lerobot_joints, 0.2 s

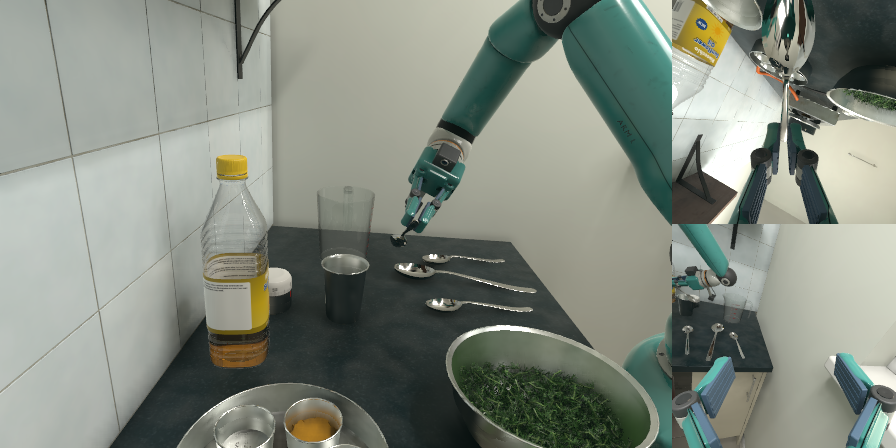R joints 9 2 130 80 66 24, 419 -78 1173, 34 94 -7, 88 -29 37, 96. L joints 35 17 111 -60 101 0, 169 531 1027, -86 31 -41, -15 -91 -39, 7. Torso joints 524. Camera -408 593 1213, 94 8 -33, 10 -99 3
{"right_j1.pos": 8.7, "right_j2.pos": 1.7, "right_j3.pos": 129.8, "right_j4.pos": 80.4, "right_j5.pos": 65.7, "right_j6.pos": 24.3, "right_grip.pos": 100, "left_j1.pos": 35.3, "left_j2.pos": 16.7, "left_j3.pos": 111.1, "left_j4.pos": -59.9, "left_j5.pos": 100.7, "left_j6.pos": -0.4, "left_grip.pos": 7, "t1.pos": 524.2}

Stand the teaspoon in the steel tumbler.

{"right_j1.pos": 8.7, "right_j2.pos": 1.7, "right_j3.pos": 129.8, "right_j4.pos": 80.4, "right_j5.pos": 65.7, "right_j6.pos": 24.3, "right_grip.pos": 100, "left_j1.pos": 34.9, "left_j2.pos": 17.3, "left_j3.pos": 113.9, "left_j4.pos": -72.7, "left_j5.pos": 102.4, "left_j6.pos": -8.7, "left_grip.pos": 0, "t1.pos": 524.2}
